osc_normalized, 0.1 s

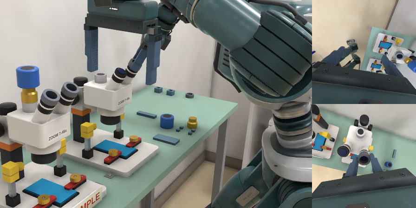R 374 -25 265, 48 -17 -86, 10 -96 25, 35. L 326 366 352, 1 -1 -100, 94 -35 1, 110. Base. Camera 175 1018 541, 12 -93 -35, -99 -15 4

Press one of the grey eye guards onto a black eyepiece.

[0.002, -0.003, -0.003, 0.000, 0.000, 0.000, 1.00, 0.000, 0.000, 0.000, 0.000, 0.000, 0.000, -1.00, 0.000, 0.000, 0.000]
